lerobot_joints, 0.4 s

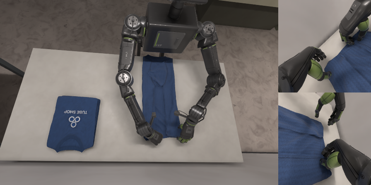R joints 75 10 -79 37 98 -55 -45, 650 -44 822, -1 -3 -100, 46 89 -3, 13, tips 15 32 124, 21 61 125, 4 60 125, -13 59 122, -27 61 109. L joints 62 25 -59 79 39 -70 36, 634 114 869, 2 0 -100, -99 17 -2, 53, tips 15 -13 124, 21 -80 125, 4 -81 125, -13 -81 122, -27 -82 109. Torso joints 384. Base. Camera 644 -238 1740, -31 9 -95, 0 100 10
{"right_j1.pos": 74.9, "right_j2.pos": 9.7, "right_j3.pos": -79.1, "right_j4.pos": 37.0, "right_j5.pos": 98.5, "right_j6.pos": -55.2, "right_j7.pos": -45.1, "right_grip.pos": 13, "right_thumb_x.pos": 15.3, "right_thumb_y.pos": 32.4, "right_thumb_z.pos": 124.1, "right_index_x.pos": 21.1, "right_index_y.pos": 60.7, "right_index_z.pos": 125.2, "right_middle_x.pos": 3.8, "right_middle_y.pos": 59.6, "right_middle_z.pos": 125.2, "right_ring_x.pos": -12.7, "right_ring_y.pos": 59.1, "right_ring_z.pos": 121.6, "right_little_x.pos": -27.3, "right_little_y.pos": 60.8, "right_little_z.pos": 108.9, "left_j1.pos": 62.4, "left_j2.pos": 24.5, "left_j3.pos": -59.2, "left_j4.pos": 78.8, "left_j5.pos": 38.9, "left_j6.pos": -70.0, "left_j7.pos": 36.3, "left_grip.pos": 55, "left_thumb_x.pos": 15.4, "left_thumb_y.pos": -12.8, "left_thumb_z.pos": 124.2, "left_index_x.pos": 21.1, "left_index_y.pos": -80.2, "left_index_z.pos": 125.3, "left_middle_x.pos": 4.4, "left_middle_y.pos": -80.6, "left_middle_z.pos": 124.9, "left_ring_x.pos": -12.7, "left_ring_y.pos": -81.0, "left_ring_z.pos": 121.7, "left_little_x.pos": -27.3, "left_little_y.pos": -82.3, "left_little_z.pos": 109.4, "t1.pos": 383.9, "forward.pos": 0.0, "left.pos": 0.0, "turn_left.pos": 0.0}

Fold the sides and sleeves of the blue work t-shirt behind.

{"right_j1.pos": 74.7, "right_j2.pos": 11.3, "right_j3.pos": -79.2, "right_j4.pos": 39.3, "right_j5.pos": 98.1, "right_j6.pos": -55.1, "right_j7.pos": -44.2, "right_grip.pos": 0, "right_thumb_x.pos": 15.3, "right_thumb_y.pos": 38.6, "right_thumb_z.pos": 124.2, "right_index_x.pos": 21.1, "right_index_y.pos": 53.9, "right_index_z.pos": 125.2, "right_middle_x.pos": 3.8, "right_middle_y.pos": 51.6, "right_middle_z.pos": 125.2, "right_ring_x.pos": -12.7, "right_ring_y.pos": 50.9, "right_ring_z.pos": 121.6, "right_little_x.pos": -27.7, "right_little_y.pos": 54.4, "right_little_z.pos": 108.9, "left_j1.pos": 62.4, "left_j2.pos": 24.5, "left_j3.pos": -59.2, "left_j4.pos": 78.8, "left_j5.pos": 38.9, "left_j6.pos": -70.0, "left_j7.pos": 36.3, "left_grip.pos": 55, "left_thumb_x.pos": 15.2, "left_thumb_y.pos": -12.5, "left_thumb_z.pos": 124.4, "left_index_x.pos": 21.1, "left_index_y.pos": -80.4, "left_index_z.pos": 125.3, "left_middle_x.pos": 4.5, "left_middle_y.pos": -80.6, "left_middle_z.pos": 124.8, "left_ring_x.pos": -12.6, "left_ring_y.pos": -81.2, "left_ring_z.pos": 121.5, "left_little_x.pos": -27.3, "left_little_y.pos": -82.5, "left_little_z.pos": 109.4, "t1.pos": 383.9, "forward.pos": 0.0, "left.pos": 0.0, "turn_left.pos": 0.0}
